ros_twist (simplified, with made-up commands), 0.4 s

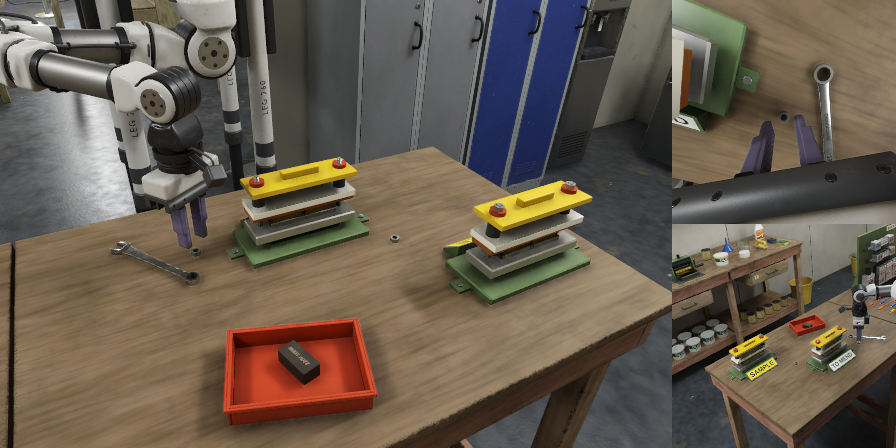R 588 -142 897, 1 -1 -100, 55 -84 1, 25. Base. Camera 1266 -254 1343, -74 40 -55, 47 88 1

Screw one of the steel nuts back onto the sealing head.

twist: {linear: {x: 0.003, y: -0.001, z: -0.046}, angular: {x: 0.00, y: 0.00, z: 0.00}}
gripper: {position: 0.025}
cmd_vel: {linear: {x: 0.000, y: 0.000}, angular: {z: 0.000}}
